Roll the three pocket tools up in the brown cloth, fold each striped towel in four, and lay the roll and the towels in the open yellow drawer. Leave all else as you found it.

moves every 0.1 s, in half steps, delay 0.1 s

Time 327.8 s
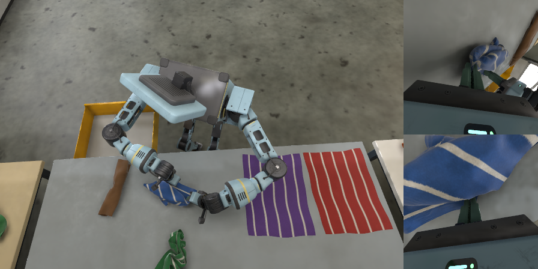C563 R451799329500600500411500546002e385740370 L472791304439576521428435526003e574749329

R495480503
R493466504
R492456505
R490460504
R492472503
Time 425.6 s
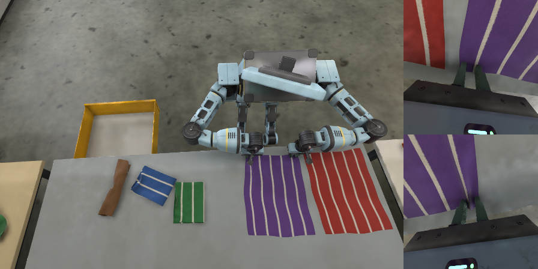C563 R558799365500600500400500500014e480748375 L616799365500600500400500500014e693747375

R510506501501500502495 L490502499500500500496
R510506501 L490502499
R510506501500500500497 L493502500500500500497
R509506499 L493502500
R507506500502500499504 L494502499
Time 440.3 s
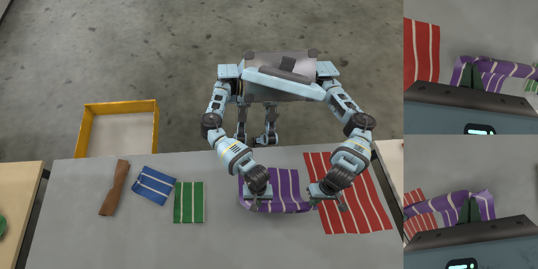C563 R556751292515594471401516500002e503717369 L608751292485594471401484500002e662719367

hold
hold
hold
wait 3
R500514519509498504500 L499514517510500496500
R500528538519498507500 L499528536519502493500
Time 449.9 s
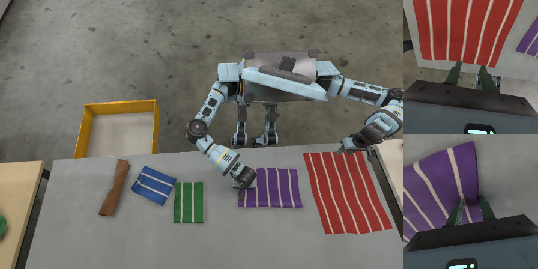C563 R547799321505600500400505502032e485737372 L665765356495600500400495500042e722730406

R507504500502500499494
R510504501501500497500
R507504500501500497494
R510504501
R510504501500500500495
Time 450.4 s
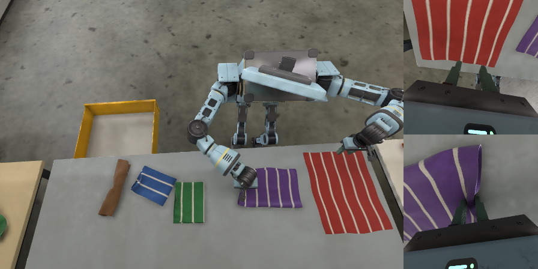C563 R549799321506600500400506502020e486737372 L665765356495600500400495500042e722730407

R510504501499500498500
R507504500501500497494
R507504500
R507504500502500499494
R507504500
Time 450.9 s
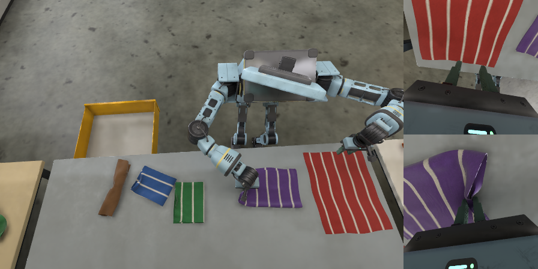C563 R551799321508600500400508502011e487737371 L665765356495600500400495500042e722730407

R504504500499500498494
R503504501499500498494
R502504499501500497495
hold
R502502499
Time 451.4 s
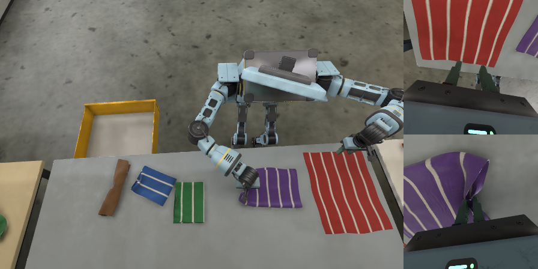C563 R552799321509600500400509502011e487738371 L665765356495600500400495500042e722730407

R504494500e503486501
R507482500e504482500
R511468498
R512464500
R512464500
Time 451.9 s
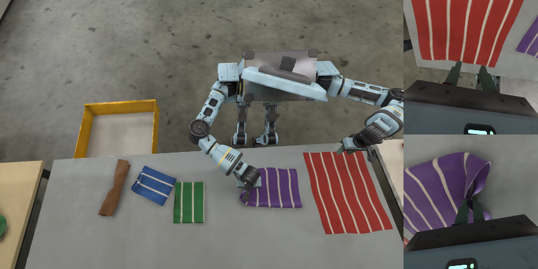C563 R554794321509600500400509502011e488734371 L665765356495600500400495500042e722729407

R508476502
R504486500
hold
hold
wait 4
R513486499499500503500
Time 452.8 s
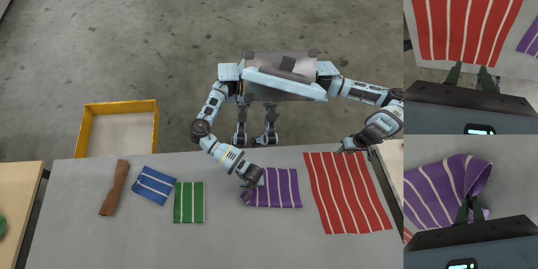C563 R555790321509600500400509502011e489733371 L665765356495600500400495500042e722729407

R528470499500500504500
R542458500500500507500
R547458499
R548458498500500504500
R548462498500500504500e553470490
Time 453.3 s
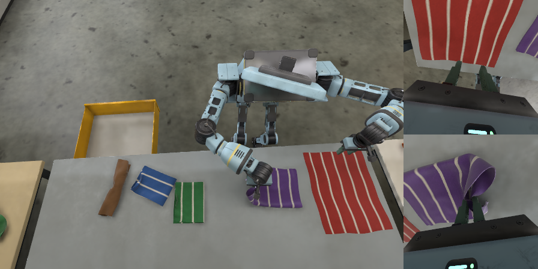C563 R564781321505600500400505502011e500727368 L665765356495600500400495500042e722729407

R556464498500500504500e558472492
R557468497499500503500
R553472498499500503500
R544478498499500503500
R526488500499500503500
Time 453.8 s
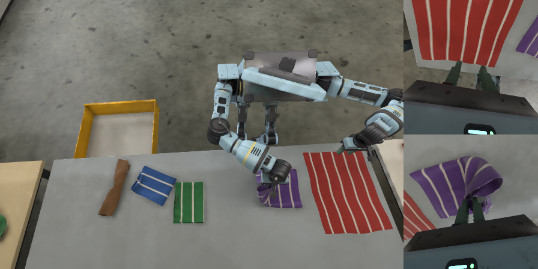C563 R577774321501600500400501502011e512723366 L665765356495600500400495500042e722730406

hold
hold
hold
hold
hold
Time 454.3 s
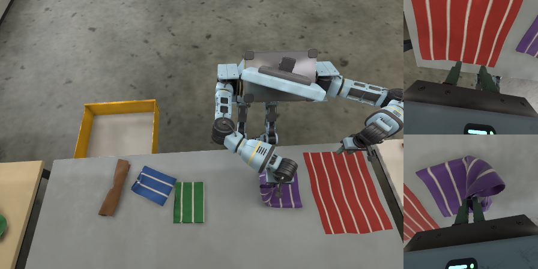C563 R580772321500600500400500502011e516722365 L665765356495600500400495500042e722730406

hold
hold
hold
R518510498
R537524498
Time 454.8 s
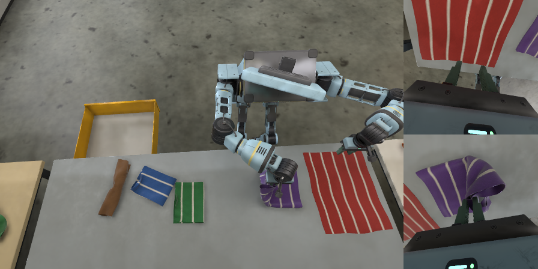C563 R580772321500600500400500502011e517723365 L665765356495600500400495500042e722730406

R548534498
R553538498
R556538498
R556540498e552518500
R553544498
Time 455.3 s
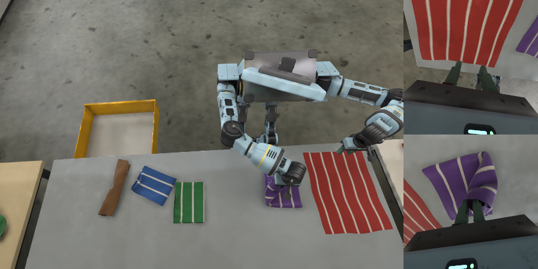C563 R594782320500600500400500502011e531728364 L665765356495600500400495500042e722730406

R551546499
R544542498
R537536498
R528528499
R521520499
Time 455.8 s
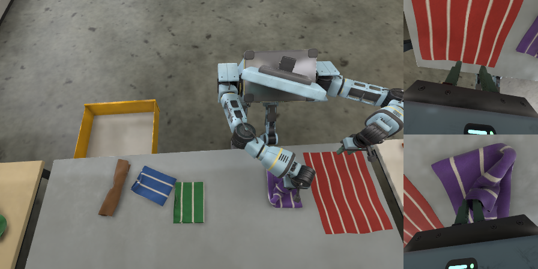C563 R606793320500600500400500502011e543735365 L665765356495600500400495500042e722730406

R513514499
R510512501
hold
R503502501
hold
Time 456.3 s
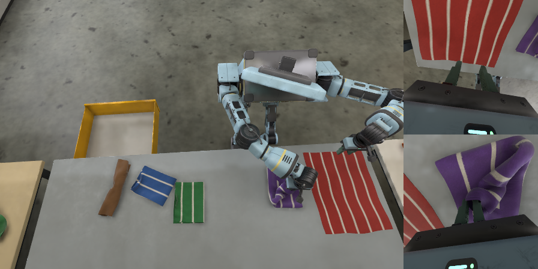C563 R609796320500600500400500502011e545737365 L665765356495600500400495500042e722730407

hold
R502500499499500498509
R504500500500500496510
R507500500500500496500
R509500499500500496510
R512500500500500496500
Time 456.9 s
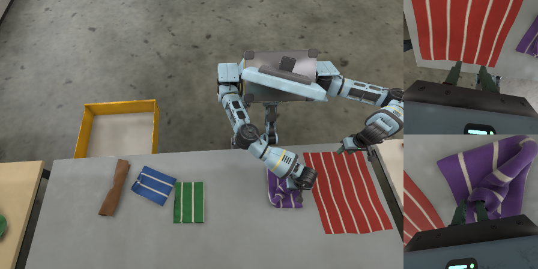C563 R610796320503600500400503502028e545737365 L665765356495600500400495500042e722730407

R512502500501500494500
R514502500500500493500
R516500499499500494500
R521500499499500494500
R525500498500500493496
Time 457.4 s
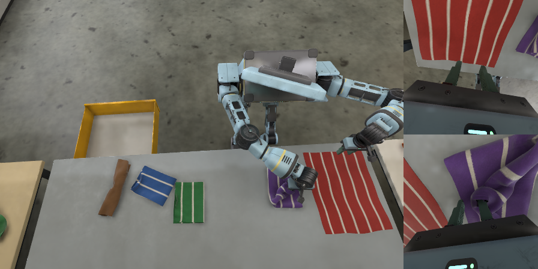C563 R614796320508600500400508502031e546738366 L665765356495600500400495500042e722730407

R525500498500500493500
R523500500499500494500
R521500499499500494500
R518498498500500493500
R513492499
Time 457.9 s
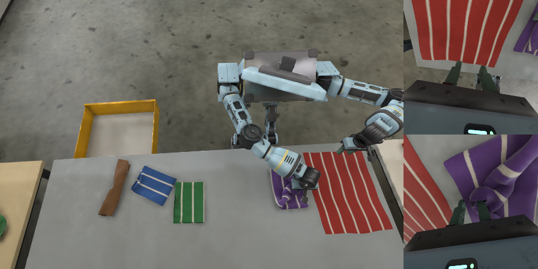C563 R620796320514599499401514502027e550740366 L665765356495600500400495500042e722730407

R509482499500500496500e501484502
R506462501499500494500
R500448500500500496503
R491444501
R475446502501500502504
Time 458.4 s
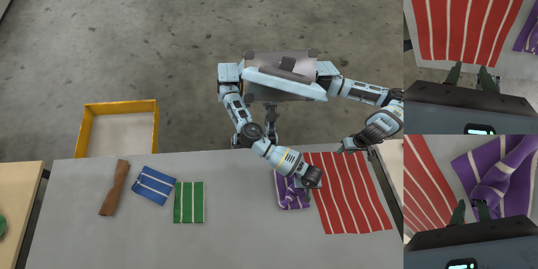C563 R622787320519598499402519502030e548734367 L665765356495600500400495500042e722730407

R444448505501500506500
R420450508501500509504
R422458507501500509500e432466493
R440472507501500509500e457468499
R467486504501500506500e478486499
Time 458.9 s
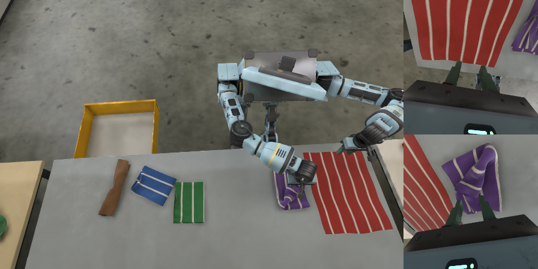C563 R605774321512599499401512502038e533725365 L665764356495600500400495500042e722729407

Re494500499
hold
hold
R487516506499496503505
R471536511499492503509
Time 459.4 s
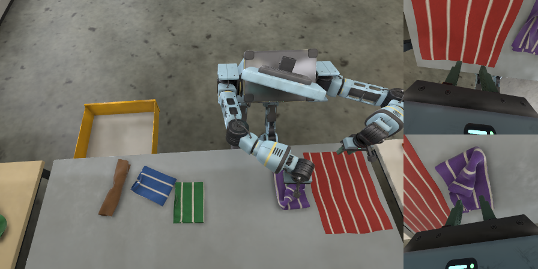C563 R602773322510599500401510502039e531725365 L665765356495600500400495500042e722730407

R456556516500492504500
R452564518500492504503
R465560515501494502500e456524497
R479550508501496502500e476516499 Le500498500
R490542504
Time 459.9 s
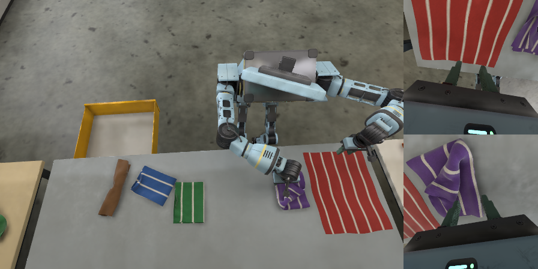C563 R592788325507600500400507495050e520732363 L665765356495600500400495500042e722730406

R496534500500498500500
R498534501
R500528500
R500524500
R500520500
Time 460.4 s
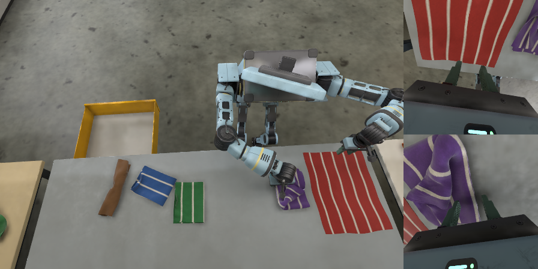C563 R591797326507600501400507494050e519736363 L665765356495600500400495500042e722729407

R500514500
R502506499500500500492
R503502501
R503502501499500498492
R504502500501500497500
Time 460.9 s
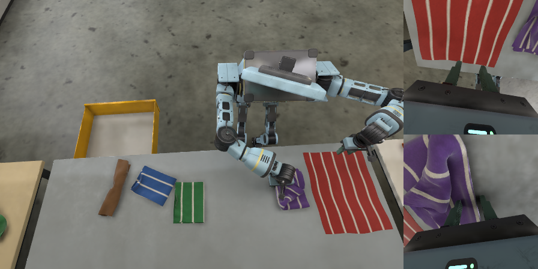C563 R592799326507600500400507494037e519737363 L665765356495600500400495500042e722729407

R504502500501500497493
R507502500
R507502500501500497492
R508502502
R507502500501500497494
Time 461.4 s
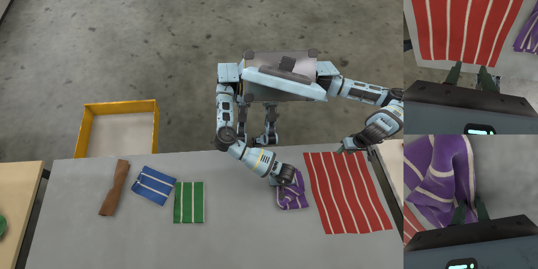C563 R593799326510599501401510494022e520738363 L665765356495600500400495500042e722729407

R509502499
R509502499499500498493
R507502500499500498500
R506504501501500497494
R506504501
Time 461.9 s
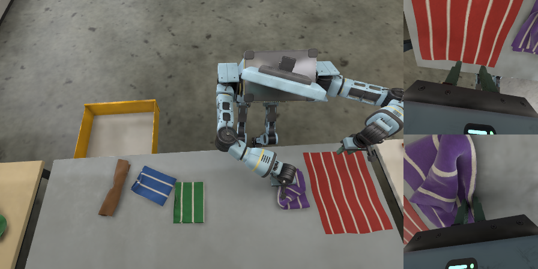C563 R595799326512599500401512494011e520738363 L665765356495600500400495500042e722729407

R506504501501500497494
R506504501501500497494
R503504501501500497495
hold
R500502500
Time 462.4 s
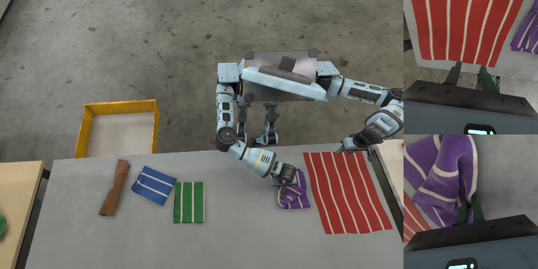C563 R596799326514599501401514494010e520739363 L665765356495600500400495500042e722729407

R503494501
R504482500
R507470500e506478501
R507460500
R507456500
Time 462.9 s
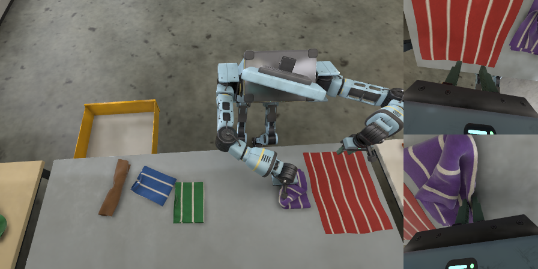C563 R597795326514599501401514494009e521735363 L665765356495600500400495500042e722730406

R509456499
R507468500
R506478501
R502488499
hold
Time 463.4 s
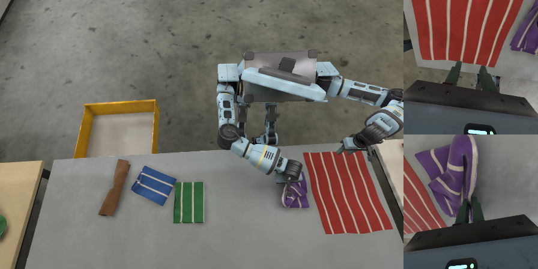C563 R599786326514599501401514494009e523732363 L665765356495600500400495500042e722730406

hold
hold
hold
hold
hold
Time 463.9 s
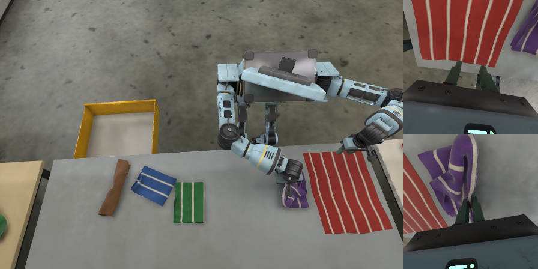C563 R599786326514599501401514494009e523732363 L665765356495600500400495500042e722730406

R503478501500502500500
R504456500500504500500
R506440501e510466505 L500500500
R506436501500502500500e511462507
R504438500500502500500
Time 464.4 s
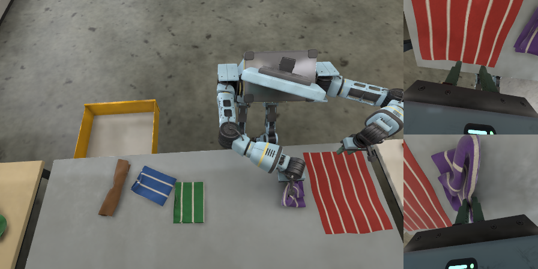C563 R600776326514599500401514496009e524725364 L665764356495600500400495500042e722729407

R503448501500504500500
R498452501
R496456500
R496460500502502499500
R494462501
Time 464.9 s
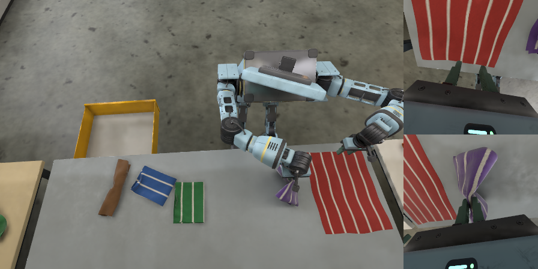C563 R599763326514599500401514498009e525720366 L665765356495600500400495500042e722730407

R494466501500502500500
R494468501
R494472501e495482508
R494478501500502500500e497482507
R497488499
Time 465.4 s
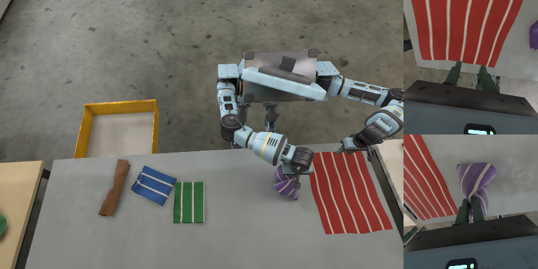C563 R598754327514599500401514499009e525715367 L665765356495600500400495500042e722730407

R499496498
hold
hold
hold
hold
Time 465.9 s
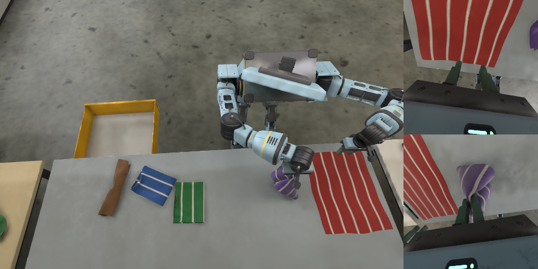C563 R597753326514599500401514500009e525715367 L665765356495600500400495500042e722730406

hold
R498502501
hold
R500500500
hold
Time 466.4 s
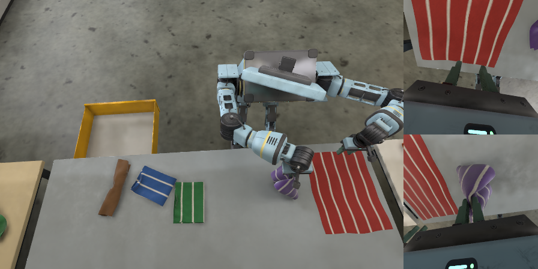C563 R597753327514599500401514500009e525715367 L665765356495600500400495500042e722730406

hold
hold
hold
hold
hold
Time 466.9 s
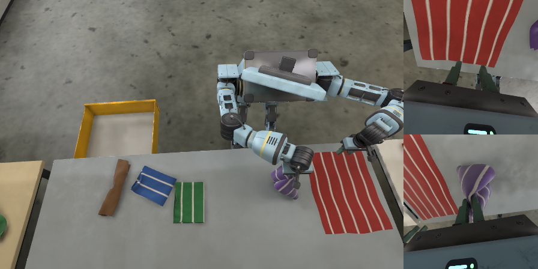C563 R597753327514599500401514500009e525715367 L665765356495600500400495500042e722730406

hold
hold
R487510501500500496500
R472522501499500491500
R457530499500500488500
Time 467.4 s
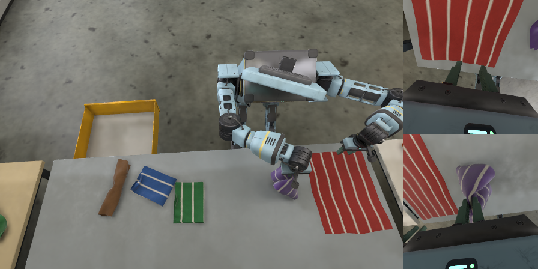C563 R595756327517599499401517500009e520717367 L665765356495600500400495500042e722730407

R452532499501500490500
R453534501501500490500
R456534502501500490500 L497500499
R456532502501500490500 L487502499
R456532502501500490500e443524510 L476504499499500503500
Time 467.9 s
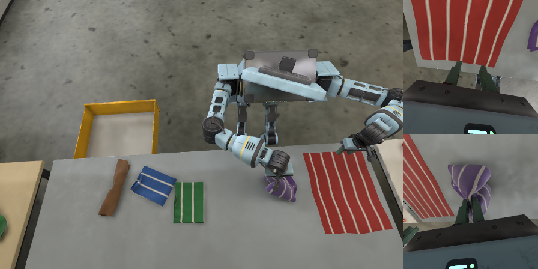C563 R582764327527596500404527500009e502725367 L664765355495600500400495500042e722729406

R456532502501500490500e441520516 L464508499
R457532503499500491500 L454510498500500504500
R456534502499500491500 L446512496
R458530500501500490500 L443508496499500503500e474488467
R459530502501500490500 L443510496499500503500e475490468
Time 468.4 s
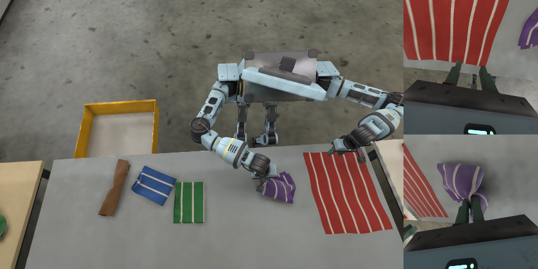C563 R572772327535594500406535500009e490730371 L653767355492600500400492500042e718729401

R460528504499500491500 L446510496499500503500e476492470
R461526501499500491500 L447510495
R461528501500500493500 L446510494
R459528502500500493500 L443512491
R459526502499500491500 L441510489
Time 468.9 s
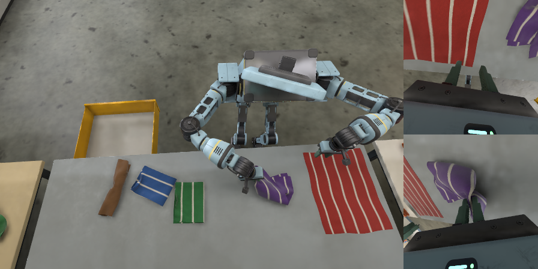C563 R560780327543590500410543500009e476738377 L636770353491600500400491500042e709727389

R459526502501500490500 L440510491
R459526502502500492500 L438510492e456492464
R461524501500500493500 L440510491e455490467
R463522502499500491500 L443510491e456496468
R466520502499500491500 L447510491e459498472
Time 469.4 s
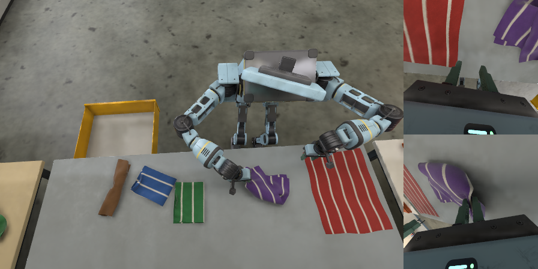C563 R549786327551586500414551500009e468744384 L620773351491600500400491500042e697725379

R469518503500500493500 L451510493
R472516501500500493500 L457506492
R477514500500500493500 L465506493
R487508501500500496500 L479504497
hold
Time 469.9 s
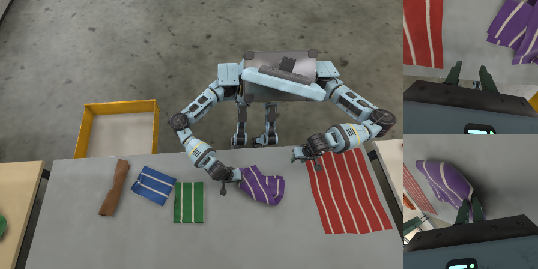C563 R543790328556583500417556500009e463748389 L610775349491600500400491500042e688725374

hold
R502500499
hold
hold
L498502497499504498500
R500500500500500500510 L493502493501506497500
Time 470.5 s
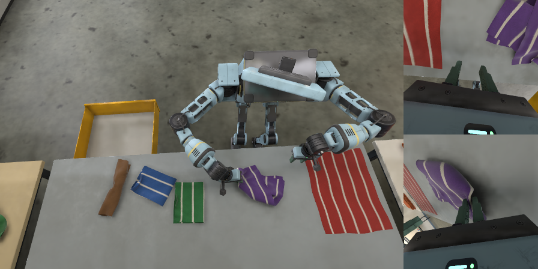C563 R543790328556583500417556500009e463748389 L610775349491600500400491500042e687725374

R500500500500500500509 L486504485501508497500
R498500501500500500512 L479508478500508496500
L474510474500508496500
R497496499500502500513 L470510471500508496500
R493486500500508504500 L468514464500510496500
